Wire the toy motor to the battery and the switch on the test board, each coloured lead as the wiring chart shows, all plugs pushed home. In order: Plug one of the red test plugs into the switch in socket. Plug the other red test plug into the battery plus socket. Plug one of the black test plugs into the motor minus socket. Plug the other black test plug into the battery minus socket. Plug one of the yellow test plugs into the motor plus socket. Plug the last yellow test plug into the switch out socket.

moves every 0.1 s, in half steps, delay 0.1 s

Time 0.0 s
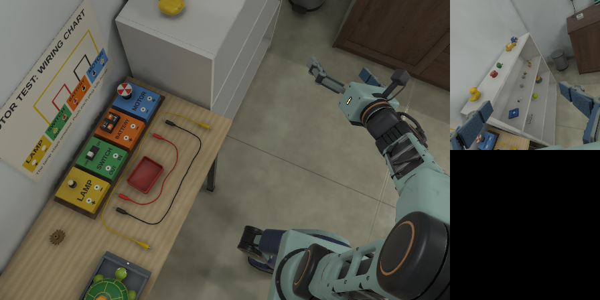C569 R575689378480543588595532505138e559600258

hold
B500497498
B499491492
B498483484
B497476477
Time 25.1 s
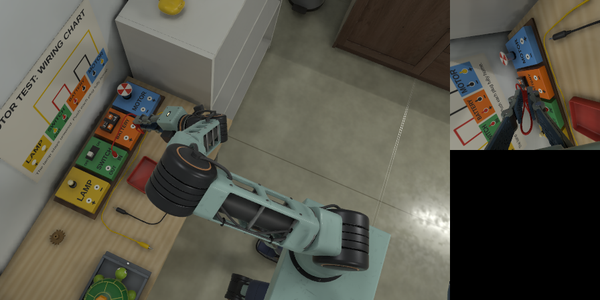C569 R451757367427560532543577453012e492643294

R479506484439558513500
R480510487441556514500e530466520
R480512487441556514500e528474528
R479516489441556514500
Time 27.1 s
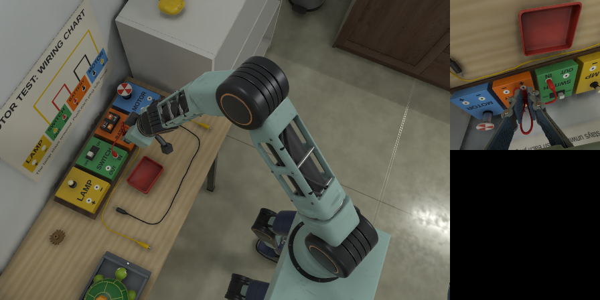C569 R440767362455588517460498408012e523636333

R496488507492502494500
R497492501489500490500
R497498496490498488500
R499498497491498491500
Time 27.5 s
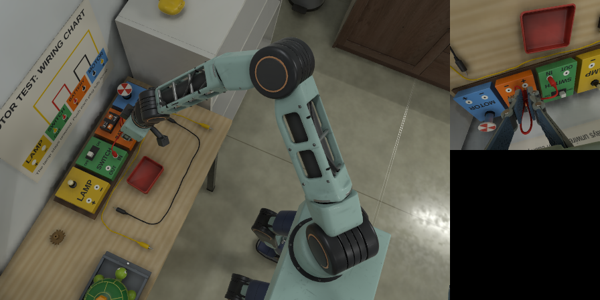C569 R440764363462592512460495409012e533643346

R499500497
hold
hold
hold
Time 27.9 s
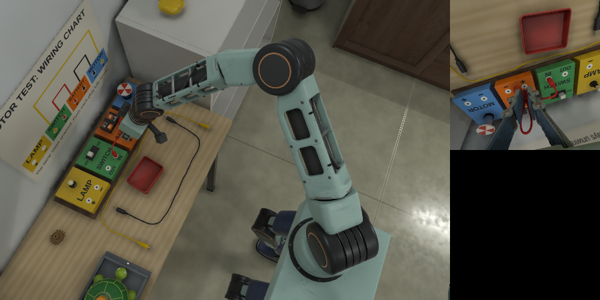C569 R440764363463592510460494409012e534645347

hold
R499504497
R499506497
R498510499
R500510500
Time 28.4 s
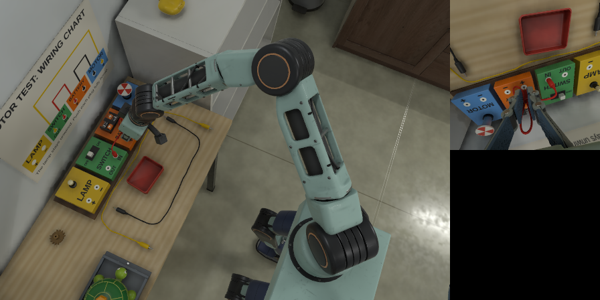C569 R440765363463592510460494409012e533645347

R500510500
R500510500
R500514500
R500516500
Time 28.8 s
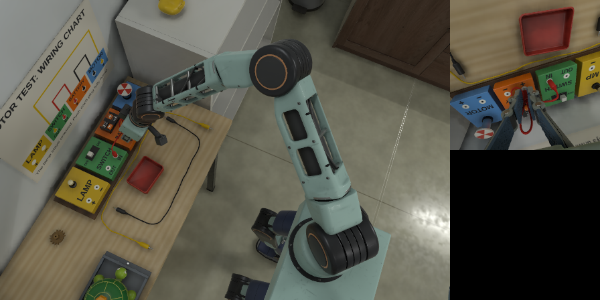C569 R440767363463592510460494409012e532646347

R500516500
R500516500
R500520500499500497500
R501522498
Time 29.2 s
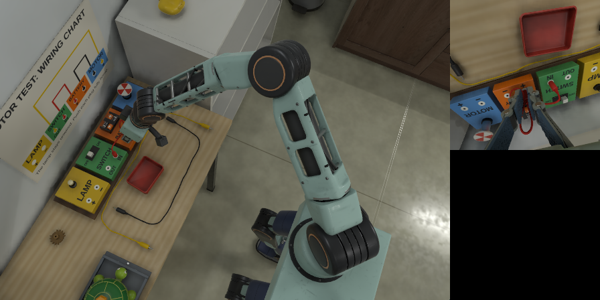C569 R439769363462592510460494409012e531647347

R501520498
hold
R500514500e503514508
R500508500
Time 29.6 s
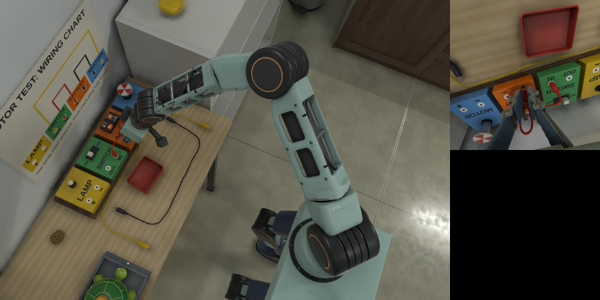C569 R439769363462592511460494409012e531647347

R501504498
R501500498
R501498498
R501496498
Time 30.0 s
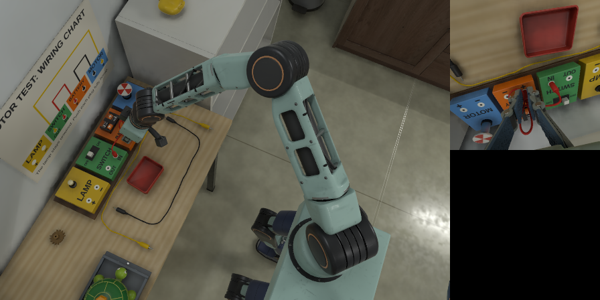C569 R439769363463593510460494409012e531648348

hold
hold
R500500500
hold
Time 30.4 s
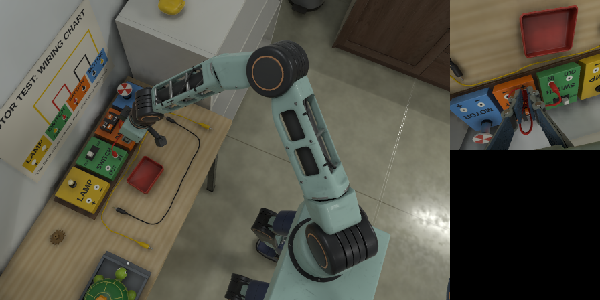C569 R439769363464593510460494409012e531648348

hold
hold
R500500500500500500514
R500500500500500500513
hold
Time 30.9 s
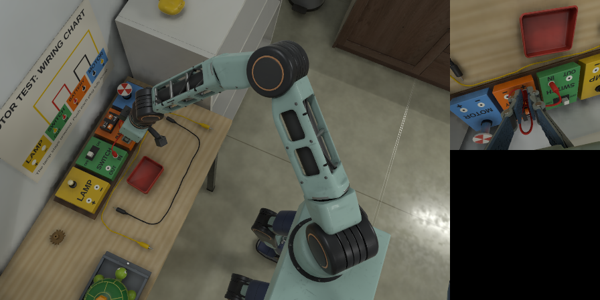C569 R439769363464593510460494409019e531648348

R500500500
R500498500
R503492499
R505486498
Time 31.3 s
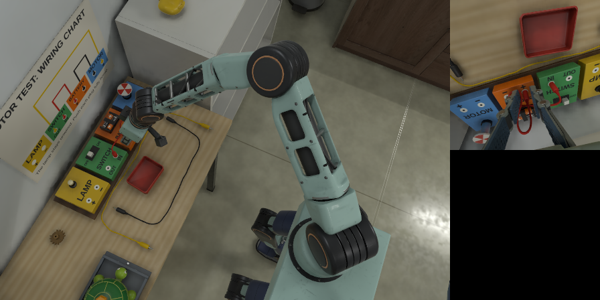C569 R439769363464593510460494409025e532647347

R511476497
R517470493
R525462491
R532458487
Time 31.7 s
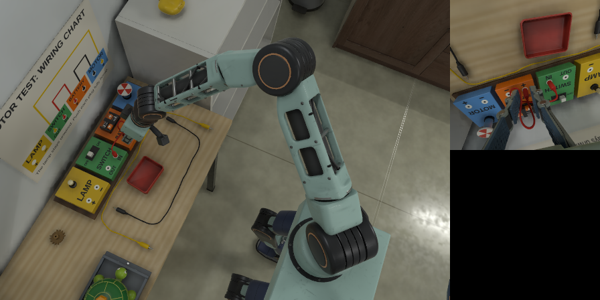C569 R442763362464593510460494409025e536641346

R536460487
R534466486
R526478489
R515488492498500499500
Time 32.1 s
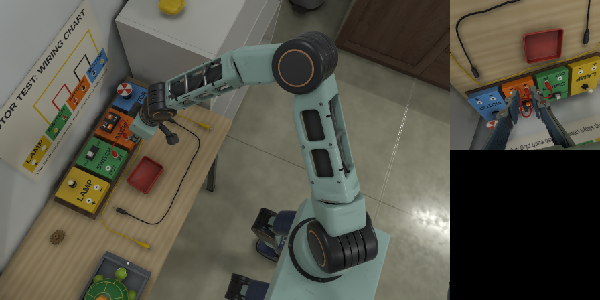C569 R450755359463592510460494409025e542634342

R506494497
hold
hold
R502500501500502500500
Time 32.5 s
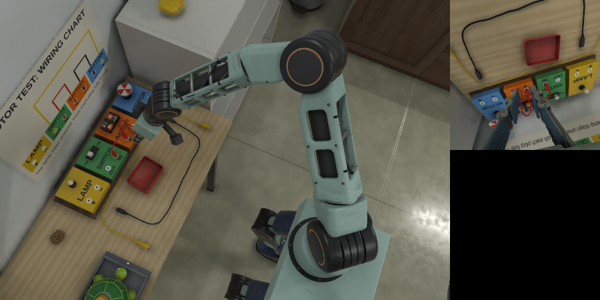C569 R451754358464593510460494409025e543633342

R502494501496506503500
R504486502492512503500e520502508
R509478505485524508500
R512474506476538512500
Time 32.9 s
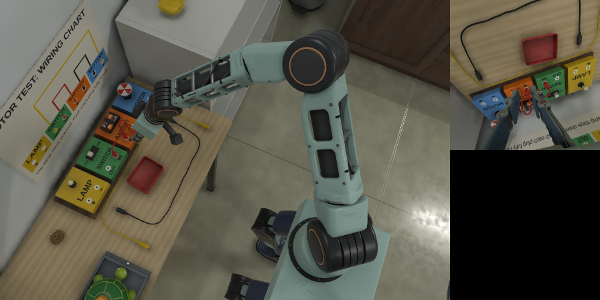C569 R452752359463592508454489412025e547633343

R516476508468552515500
R517480511462560516500
R519486515459564519500
R523490516458566521500
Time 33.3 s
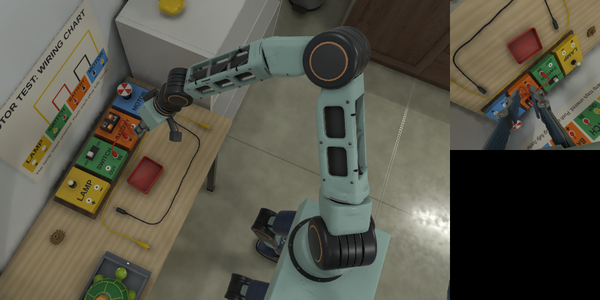C569 R455747361454589502427464442025e557631344

R527496518458568521500
R526502520459568519500
R526506523456568520500
R528510524456568520500
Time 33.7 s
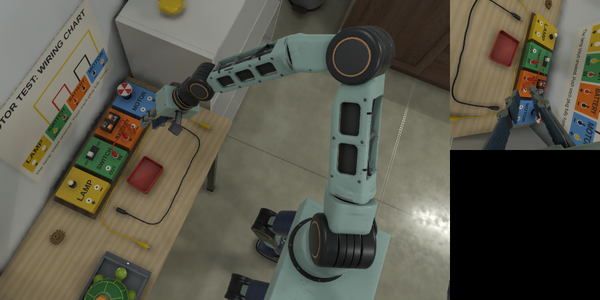C569 R461746365442582502418442499025e567633346

R529514526459568519500
R527520526459568519500
R527524526458568521500
R527526526459568519500
